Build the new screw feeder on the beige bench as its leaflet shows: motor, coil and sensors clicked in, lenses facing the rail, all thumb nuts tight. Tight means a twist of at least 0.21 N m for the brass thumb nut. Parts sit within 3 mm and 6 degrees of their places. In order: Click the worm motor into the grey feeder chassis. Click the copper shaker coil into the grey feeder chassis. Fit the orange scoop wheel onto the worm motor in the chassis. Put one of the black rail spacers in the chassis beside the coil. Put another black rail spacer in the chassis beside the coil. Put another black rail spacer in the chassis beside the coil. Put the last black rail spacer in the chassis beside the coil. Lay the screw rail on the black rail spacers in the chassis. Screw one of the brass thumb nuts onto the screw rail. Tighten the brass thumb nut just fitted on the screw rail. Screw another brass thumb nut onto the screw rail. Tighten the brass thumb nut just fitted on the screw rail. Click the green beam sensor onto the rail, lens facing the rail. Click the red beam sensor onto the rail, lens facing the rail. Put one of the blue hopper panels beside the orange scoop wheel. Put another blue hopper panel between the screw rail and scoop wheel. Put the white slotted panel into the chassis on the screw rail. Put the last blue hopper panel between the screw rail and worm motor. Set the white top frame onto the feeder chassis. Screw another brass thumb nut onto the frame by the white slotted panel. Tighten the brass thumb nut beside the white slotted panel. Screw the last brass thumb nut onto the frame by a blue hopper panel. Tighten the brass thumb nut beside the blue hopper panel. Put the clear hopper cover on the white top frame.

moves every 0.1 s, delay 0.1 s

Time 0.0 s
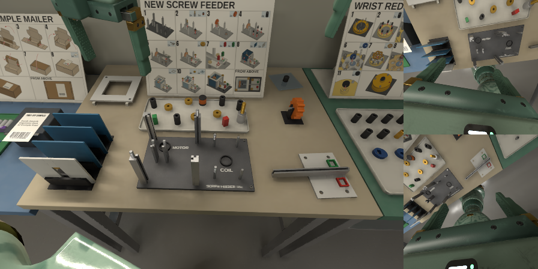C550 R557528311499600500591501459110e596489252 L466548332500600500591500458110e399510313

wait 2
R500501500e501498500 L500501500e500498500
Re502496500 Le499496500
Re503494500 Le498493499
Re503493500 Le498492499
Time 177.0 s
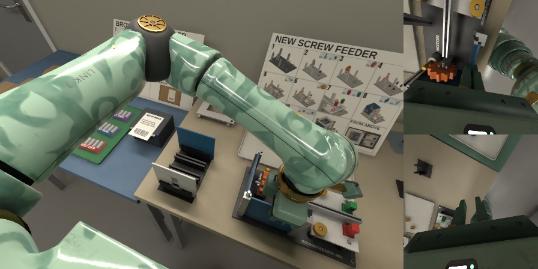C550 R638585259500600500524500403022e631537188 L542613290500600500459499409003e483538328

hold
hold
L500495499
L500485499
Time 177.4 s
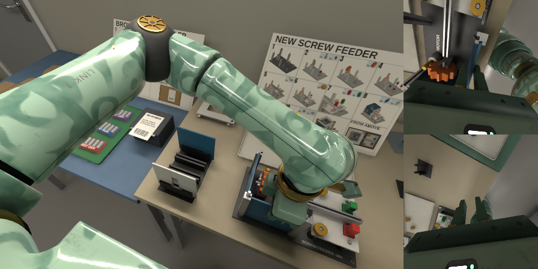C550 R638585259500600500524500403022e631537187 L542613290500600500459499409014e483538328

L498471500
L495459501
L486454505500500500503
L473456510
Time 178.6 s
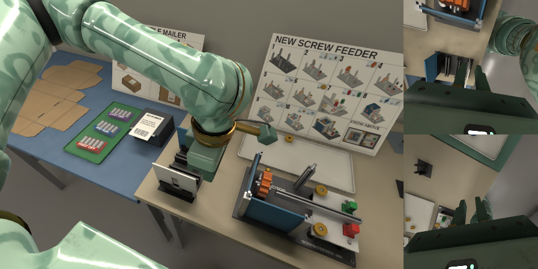C550 R638585259500600500524500403022e631537187 L501597307500600499459499409020e433530336

L456516516
L467512512
L479507507
L491503503
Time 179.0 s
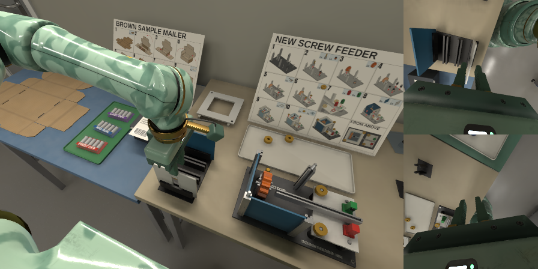C550 R638585259500600500524500403022e631537187 L487603313501600499459499409020e418534332

hold
hold
hold
hold
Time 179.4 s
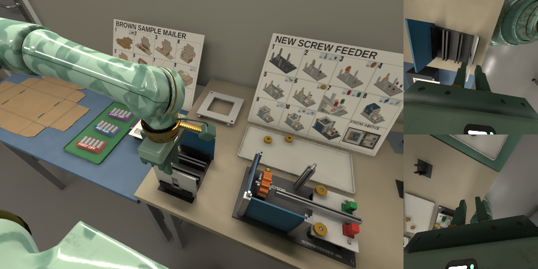C550 R638585259500600500524500403022e631537187 L485603313500600499459499409020e416535331

L501502499
L502506498
L501515498
L500522498
L499522499
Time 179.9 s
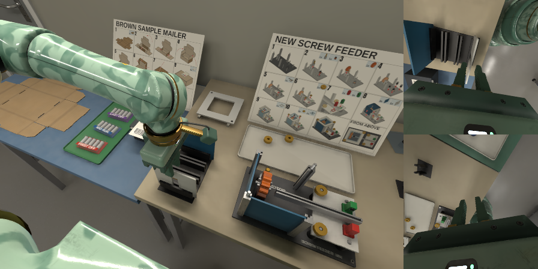C550 R638585259500600500524500403022e631537188 L485608313500600499459499409020e417539332

L499517500
L500509500
hold
hold
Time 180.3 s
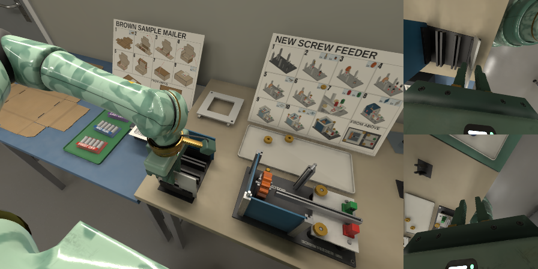C550 R638585259500600500524500403022e631537187 L485614313500600499459499409020e417542332

L499499500500500501479
hold
L500500500
hold
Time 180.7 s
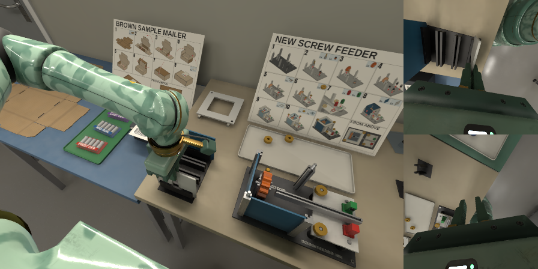C550 R638585259500600500524500403022e631537188 L485614313499600499459499409004e418542332

hold
hold
L500488499
L500474499
L502457499500500499500
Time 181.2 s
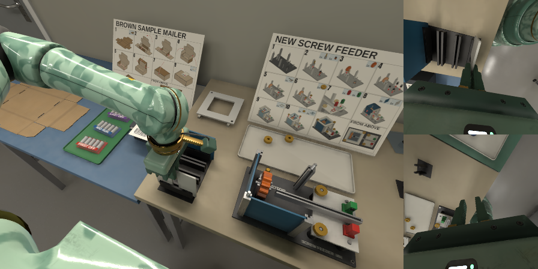C550 R638585259500600500524500403022e631537187 L485609313499600499459499409004e417538332

L505446499500498499500
L514440497500490500500
L527441494500481500500
L543452492500473500500
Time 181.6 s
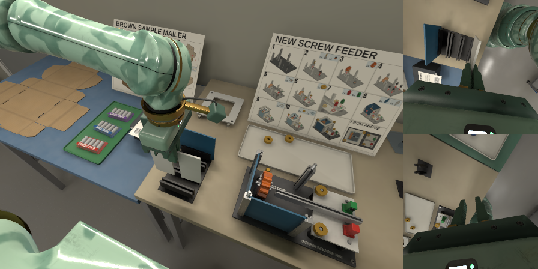C550 R638585259500600500524500403022e631537188 L491586312500600500472500404004e422522331

L555465490500466500500
L562480489500462500500
L565490488500459499500
L567495487500457498500
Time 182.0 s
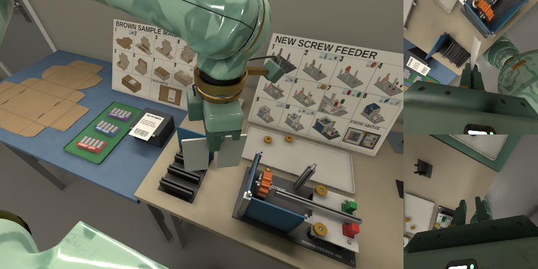C550 R638585259500600500524500403022e631537188 L514576307498600500524500403004e448506330

L567496487500457498500
L567497488500459499500
L567498488501461499500
L565499489501466499500
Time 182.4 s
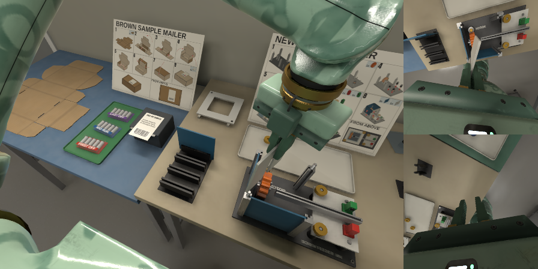C550 R638585259500600500524500403022e631537188 L542576302498600499575501433004e476500320

L559501489501472498500e552509474
L545506492500481498500e538518485
L530509495500489498500e526521494
L515506498e513514499
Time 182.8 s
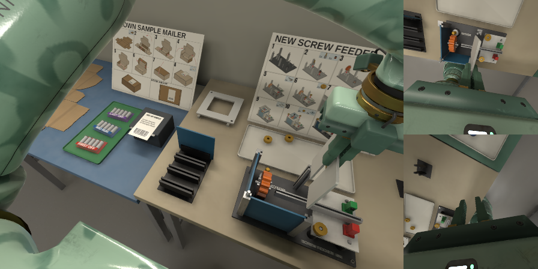C550 R638585259500600500524500403022e631537188 L560577298499600499590501457004e490503312

hold
L500500500
hold
hold
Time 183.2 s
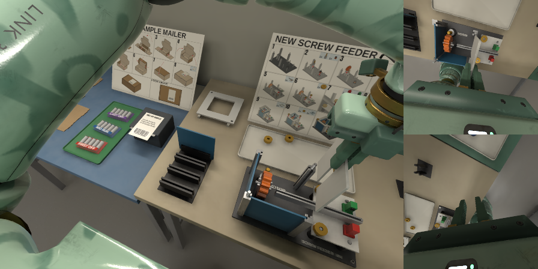C550 R638585259500600500524500403022e631537187 L562578297500600499591500459004e493506312

hold
L500502500500500501500
L500506500500499501500e503509503
L500510500e503512505
L499512500e501512506
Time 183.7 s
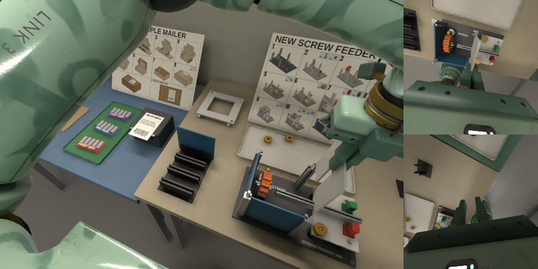C550 R638585259500600500524500403022e631537188 L563580298499600499592501460004e494508312

L499513500e501511505
L499513500
L499509500
L499506500
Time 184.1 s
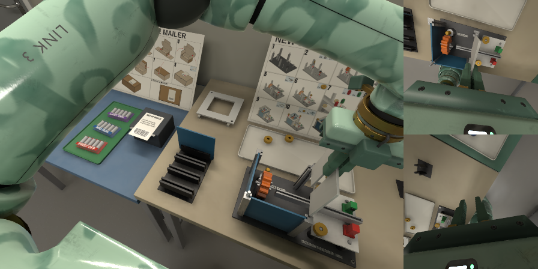C550 R638585259500600500524500403022e631537187 L562586298499600499592501460004e495513314

L500502500
L501502499
L501503500
L500505500
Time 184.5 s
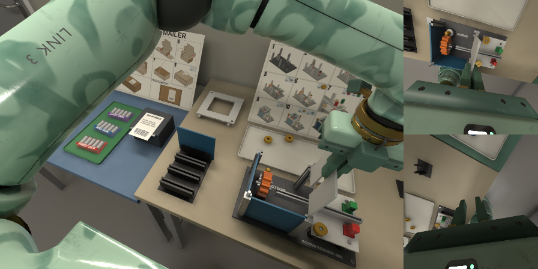C550 R638585259500600500524500403022e631537188 L563586298499600500592501460004e495513314

hold
hold
hold
L500495501
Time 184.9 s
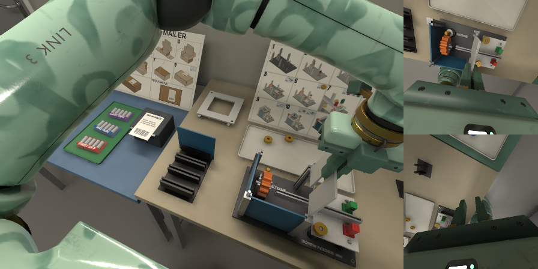C550 R638585259500600500524500403022e631537188 L563587298499600500592501460004e495513314

L500486501
R500499500 L500478501
L499477499
L499485499
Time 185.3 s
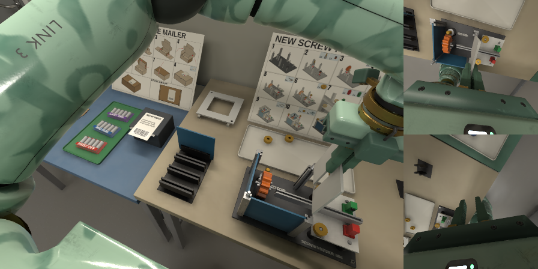C550 R638585259500600500524500403022e631537187 L563580298499600499592500460004e494510314

hold
L500499500
L500499500
hold
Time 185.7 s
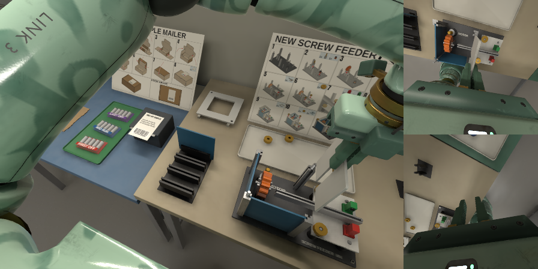C550 R638585259500600500524500403022e631537187 L562578298499600499592501460004e494509313

L500502499
L500506500
L500510500
L500512500
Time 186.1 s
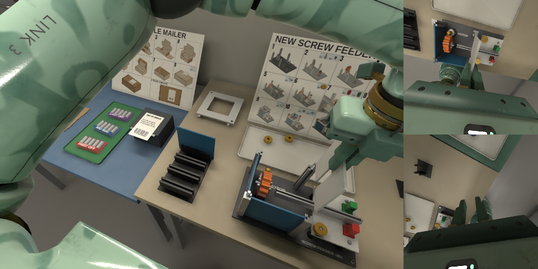C550 R638585259500600500524500403022e631537187 L563581298499600499592501460004e494511314

L499513499
L499513500
L499510500
L499505500
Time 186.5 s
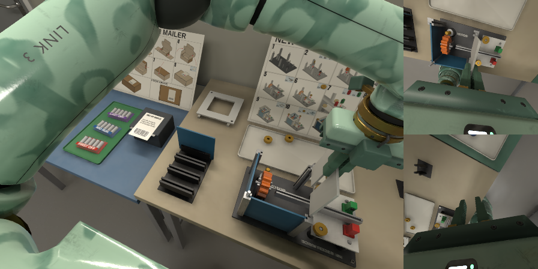C550 R638585259500600500524500403022e631537187 L563586298499600499591501460004e495513314

L500502500
L501501499
L501502500
L499503500
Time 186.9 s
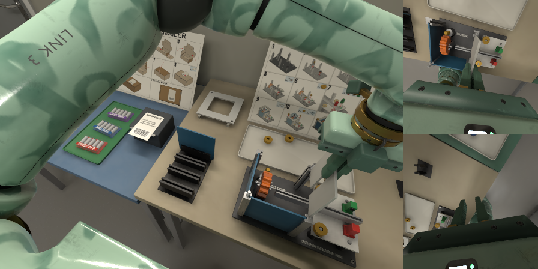C550 R638585259500600500524500403022e631537187 L563587297499600499591501460004e495514314

hold
hold
hold
hold
L500509500
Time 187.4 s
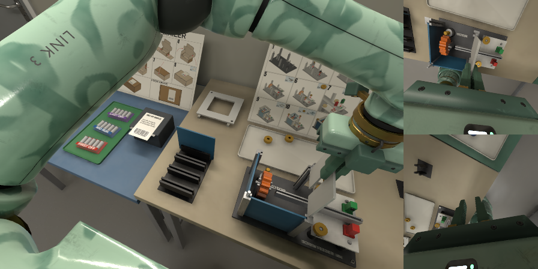C550 R638585259500600500524500403022e631537187 L563588298499600499592500460004e495514315

L500519500
L500527500
L500529500
L499532500500500500500
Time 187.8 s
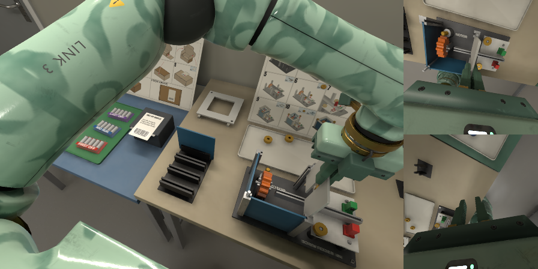C550 R638585259500600500524500403022e631537187 L563595298499600499591501460004e496518315

L499532500
L499529500
L500524500
L500517500
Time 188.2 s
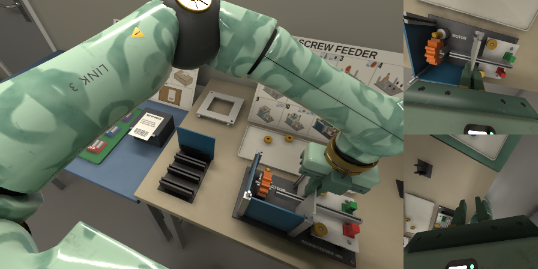C550 R638585259500600500524500403022e631537187 L563609297499600499591501459004e499528316

L499511500
L499506500
hold
hold
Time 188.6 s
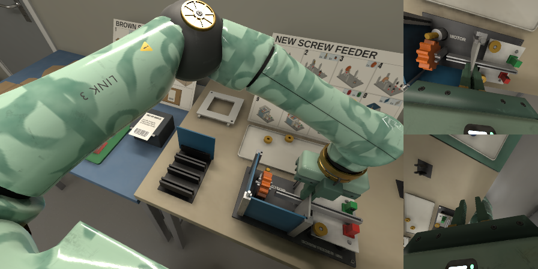C550 R638585259500600500524500403022e631537187 L563613298499600499591500460004e499530316

L500499500
hold
hold
hold
L499500500500500500511
